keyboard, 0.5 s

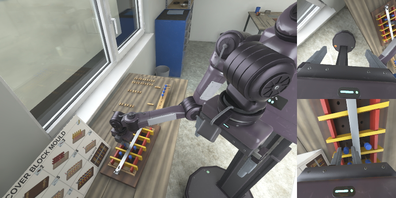R -174 770 488, 1 100 0, 89 -1 -46, 26. L 146 334 191, 0 100 0, -55 0 84, 110. Base. Camera 854, -4 66 75, 100 5 0

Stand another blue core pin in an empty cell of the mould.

R> d10 r25 w18
